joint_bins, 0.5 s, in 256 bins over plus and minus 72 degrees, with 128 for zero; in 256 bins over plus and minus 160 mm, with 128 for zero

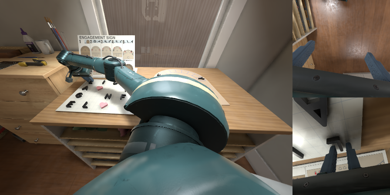R joints 86 39 -79 39 53 -86 74, 624 -533 846, 11 -47 -88, 97 26 -2, 21. L joints 154 34 -120 91 -40 101 -131, 378 175 1136, 0 0 -100, 0 100 0, 110. Torso joints 258. Base. Head -72 40. Camera 56 -81 1196, 24 -73 -64, -95 -31 0

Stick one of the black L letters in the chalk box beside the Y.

128 128 128 129 128 128 128 0 128 128 128 128 128 128 128 255 128 128 128 128 128 128
